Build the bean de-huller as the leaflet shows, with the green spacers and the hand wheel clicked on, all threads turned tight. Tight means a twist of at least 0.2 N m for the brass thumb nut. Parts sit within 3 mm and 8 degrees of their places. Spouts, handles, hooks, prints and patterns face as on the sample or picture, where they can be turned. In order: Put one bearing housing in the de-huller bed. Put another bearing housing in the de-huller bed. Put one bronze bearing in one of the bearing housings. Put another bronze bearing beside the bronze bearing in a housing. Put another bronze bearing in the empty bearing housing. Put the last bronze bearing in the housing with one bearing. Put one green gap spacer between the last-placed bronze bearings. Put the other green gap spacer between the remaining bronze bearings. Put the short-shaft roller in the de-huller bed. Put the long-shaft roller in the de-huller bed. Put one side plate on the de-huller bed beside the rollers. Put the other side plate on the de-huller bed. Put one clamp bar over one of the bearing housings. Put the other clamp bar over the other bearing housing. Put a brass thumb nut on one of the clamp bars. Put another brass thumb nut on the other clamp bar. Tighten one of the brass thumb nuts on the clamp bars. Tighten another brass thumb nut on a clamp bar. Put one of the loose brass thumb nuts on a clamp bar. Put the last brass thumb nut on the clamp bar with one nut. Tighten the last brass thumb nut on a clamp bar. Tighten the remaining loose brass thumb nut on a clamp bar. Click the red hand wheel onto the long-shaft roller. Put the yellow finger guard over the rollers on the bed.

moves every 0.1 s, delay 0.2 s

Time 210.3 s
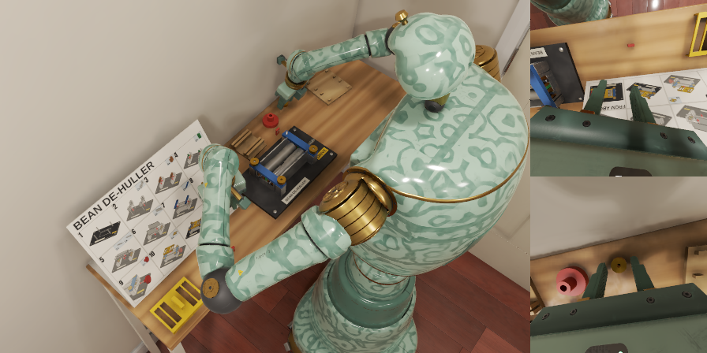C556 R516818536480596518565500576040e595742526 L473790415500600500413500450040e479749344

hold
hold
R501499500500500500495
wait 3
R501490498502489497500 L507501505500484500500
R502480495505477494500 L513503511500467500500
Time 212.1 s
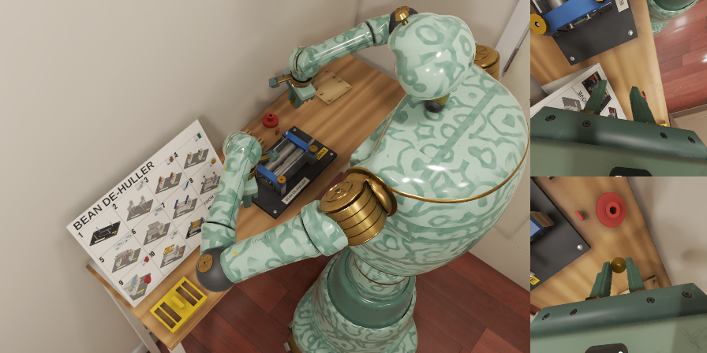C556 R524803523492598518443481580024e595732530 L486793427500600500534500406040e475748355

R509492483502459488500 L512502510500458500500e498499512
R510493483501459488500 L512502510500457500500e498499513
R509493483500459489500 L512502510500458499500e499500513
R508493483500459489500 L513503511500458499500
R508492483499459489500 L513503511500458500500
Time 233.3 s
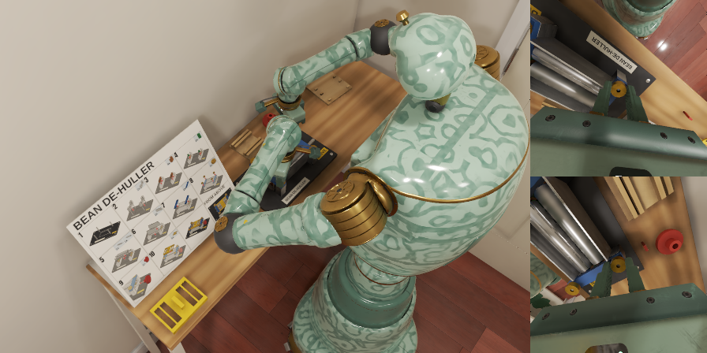C556 R517802493501600501458500591023e580736521 L511803447500600500462500408024e482758381

R497500499501533500500 L499499501501534500500
R497499500500512500500
hold
hold
R498499500500496501510 L500499501500497500510
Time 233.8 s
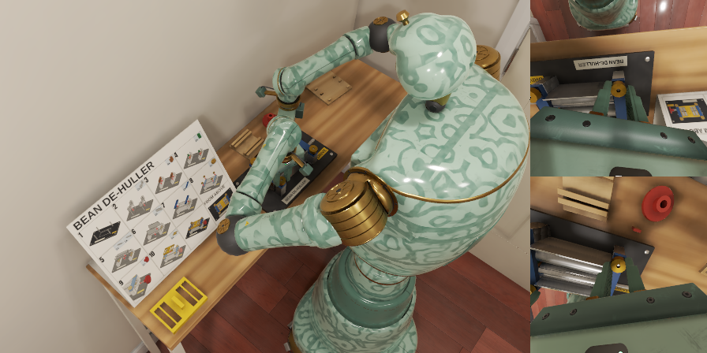C556 R517802493502600501519499598023e579734522 L511803447500600500415500447024e484759381

R498499500500490501508 L500499501500491500506
R498500500500472501500 L500499501500472500500e500501499
R500500499499454501500 L500500500500454500500
R501499499499446500500 L501500499500446500500
R500499500500444500500 L500500499500444500500e497496500
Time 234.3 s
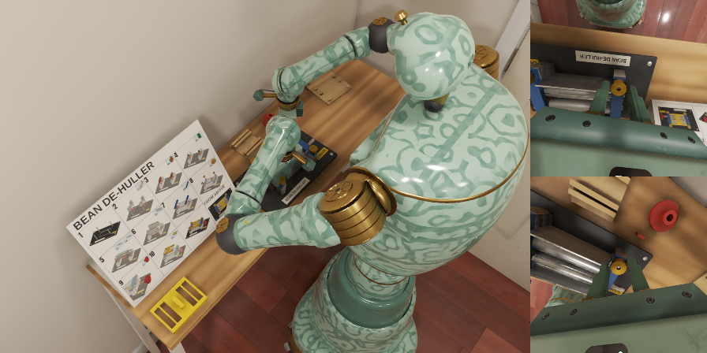C556 R516802493501600501499499600031e580735521 L511802447500600499427500432030e483759381

R500500500500444500500 L500499500500444500500
R500500500500444500500 L500500500500444500500
R501500500500443500500 L501500500499443500500e497496501
R500499500500443500500 L500499499499443500500
R500499500500444500500 L500499499499444501500
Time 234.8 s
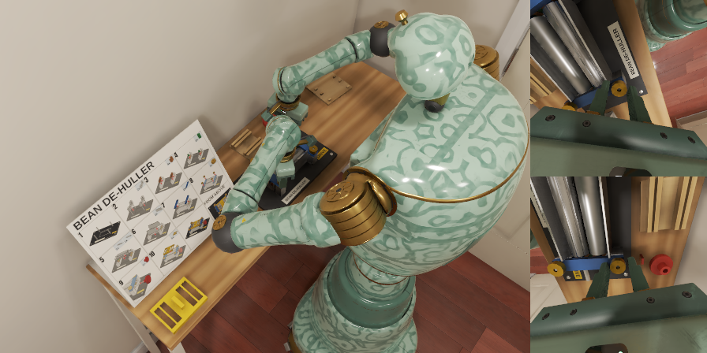C556 R516802493501600501409500542031e581737521 L511803447500600500531500405030e481756381

R500500499500444500500 L500500500500444501500e497496501
R500500499500445500500 L500500500500444500500
R501499500500444500500 L501499500500444500500
R501499500499443500500e503508498 L500499500500444500500e498497501
R500500500499444500500 L501500500500444500500
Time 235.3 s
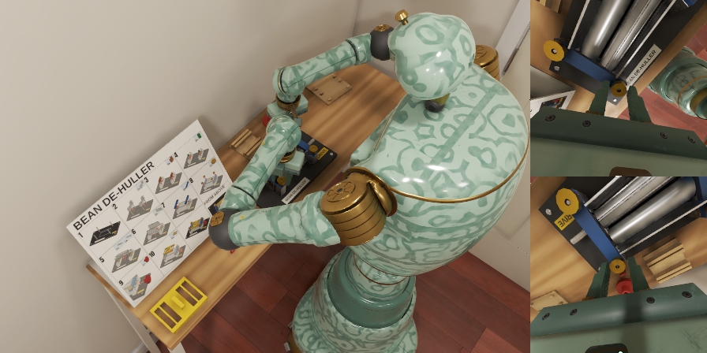C556 R516802493500600501418501443031e581740520 L511803447500600500598500479030e480754382

R500500500500444500500 L501500499500443500500
R500499500500443500500 L500499500500443500500e498496501
R501499499500444500500 L500499500500444500500
R500500500500447500500 L501500500499447500500
R500500500500457500500 L500500499500457500500
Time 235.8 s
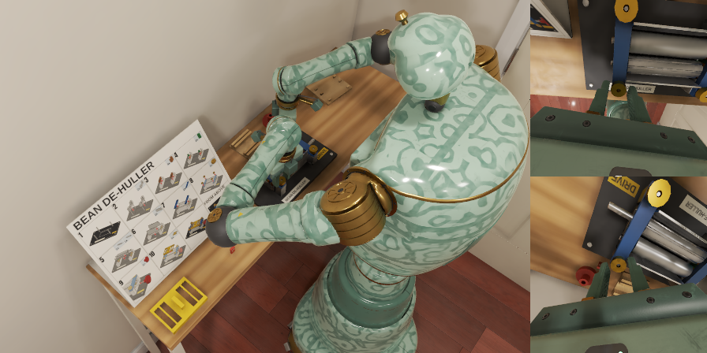C556 R516802493501600501508501400031e582743519 L511802447500600500568500574030e478752382

R501500500500473500488 L500499500500473500489
R501499499500496500500 L501499499500496500500e501502499
R500499500500519500500 L501499500500520500500e503505499
R500499501500539500500 L501499500500539499500
R500499500500552501500 L501499500500551499494
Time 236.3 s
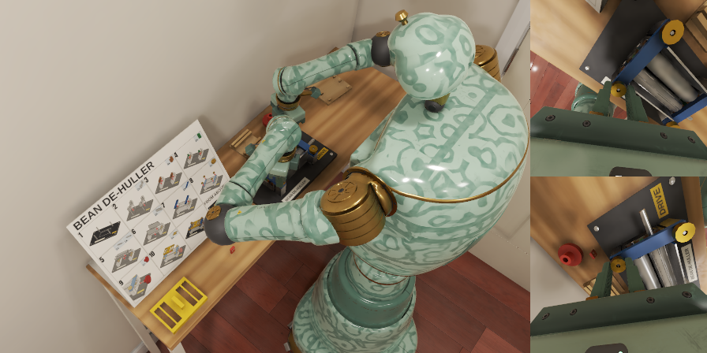C556 R516802493501600501552500414023e582744518 L511803447500600500528500596024e477750383

R500499500500556501500 L501499500500556500500
R500499500500556500500 L501499500501556500500e503506498
R500499500500556500500 L501499499501556499500
R500499499501557500500 L500499499500557499500
R500499499501556500500 L500499499500556500500e504504499
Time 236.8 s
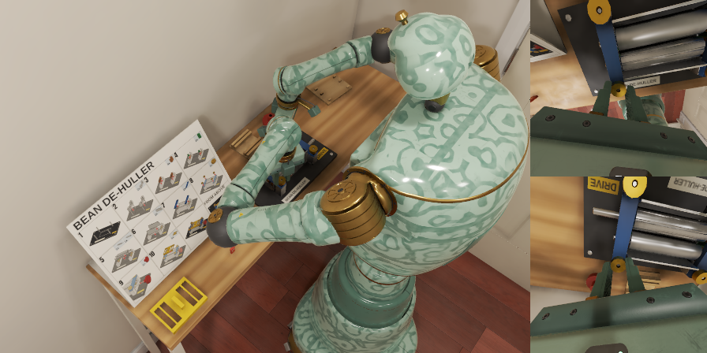C556 R516802493500600500460501408023e582742519 L511803447500600500594500533024e479752382

R500499499500556500500 L500499499500556500500
R500499499500556500500 L500499500501557500500
R499499499500556500500 L500499500501556500500e503505499
R499499499500556500500 L500499500500556500500
R499499498500556500500 L499499500500556500500
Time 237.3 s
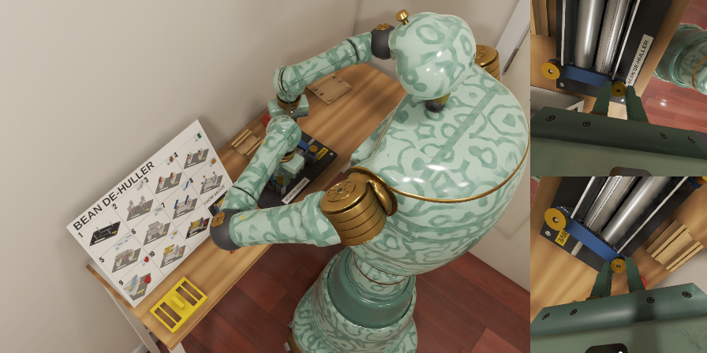C556 R516802493500600501401500489023e582739520 L511803447500600500575500434024e480755381

R499499498500557500500 L499499500501557500500e504506498
R498499499500556500500 L499499500501556500500
R498499499501557501500 L499499500501557500500
R498499499501556501500 L499499500501556500500e505505499
R498500499500557501500 L499499501501557500500
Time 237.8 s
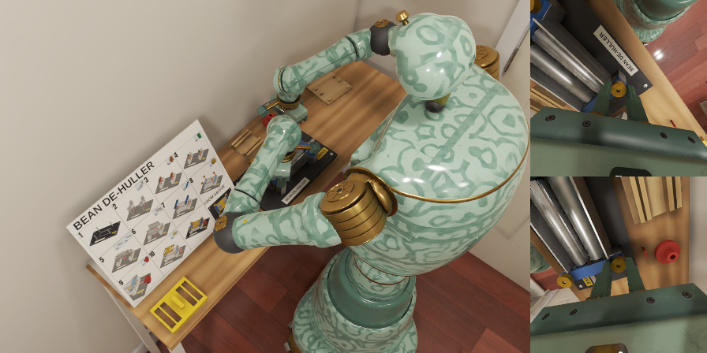C556 R517802493501600501440500580023e581737521 L511803447500600500482500402024e482757381

R498500499500553501500 L499499501501553500500
R498500499500533501500 L499499501501533500500
R498500500500513501500 L499499501500513500500
hold
hold
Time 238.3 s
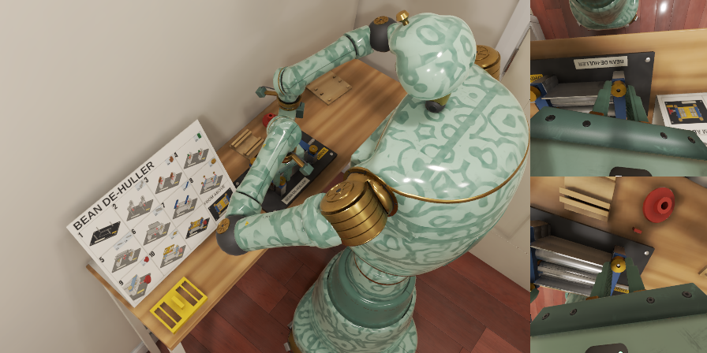C556 R517802493501600501518499598023e580734522 L511803447500600499416500446024e484759381

R498499500500496500510 L500499501501496500510
R498499500500490500508 L500499501501490500507e502502499
R498499500500472501500 L500500500500472500500
R500500499500454501500 L500500499500454500500
R501500500500446500500 L500500499500446500500e497496500
